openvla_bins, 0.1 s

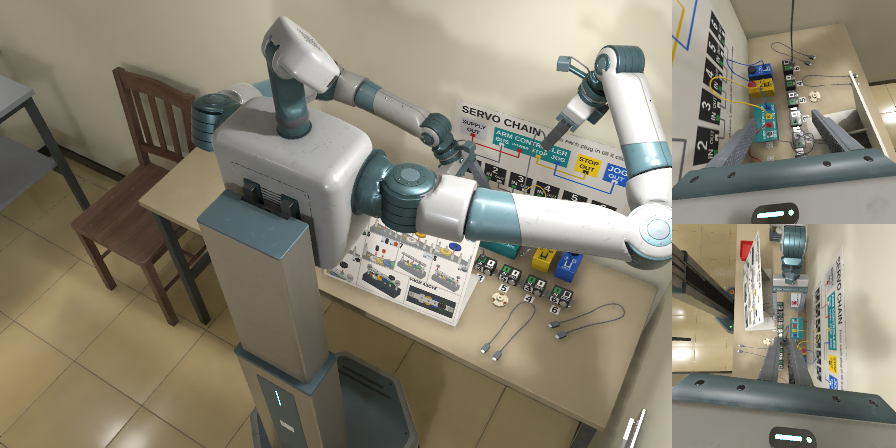R 481 -187 1420, -21 44 87, 64 -61 46, 14. L 398 -52 1743, 55 74 38, -53 66 -52, 101. Base. Camera 1528, -8 -65 -75

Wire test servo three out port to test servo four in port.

126 122 130 129 122 126 0 133 132 127 128 128 128 215 128 128 128
